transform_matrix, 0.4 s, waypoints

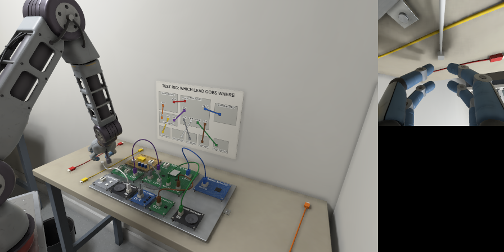R 651 352 52, 3 70 -71, -100 5 1, 22, tips 18 -19 147, 18 19 146, -18 19 147, -18 -20 147. Base. Camera 435 -581 531, 57 74 -35, 80 -60 3
matrix: -0.042 -0.999 0.025 0.651 -0.713 0.048 0.700 0.352 -0.700 0.011 -0.714 0.052; gripper: 0.022; thumb: 0.018 -0.019 0.147; index: 0.018 0.019 0.146; middle: -0.018 0.019 0.147; ring: -0.018 -0.020 0.147
base: 0.000 0.000 0.000

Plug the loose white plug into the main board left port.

matrix: -0.053 -0.998 0.039 0.651 -0.687 0.065 0.724 0.350 -0.725 0.011 -0.689 0.028; thumb: 0.018 -0.020 0.147; index: 0.018 0.019 0.147; middle: -0.018 0.020 0.147
